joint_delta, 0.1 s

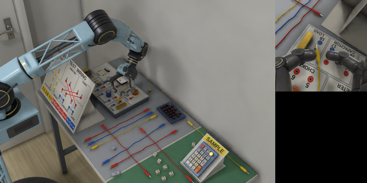R joints 16 66 28 79 -31 88 -96, 658 -32 85, -68 -18 -71, -41 90 16, 19, tips 0 -22 158, 30 116 165, 0 20 160, -30 125 157. Torso joints 580. Base. Camera -204 -1207 1358, 49 58 -65, 76 -64 1

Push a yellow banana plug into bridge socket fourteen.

R502508498494506496507501t500500500i500505495m500500500r500499501 B500500500
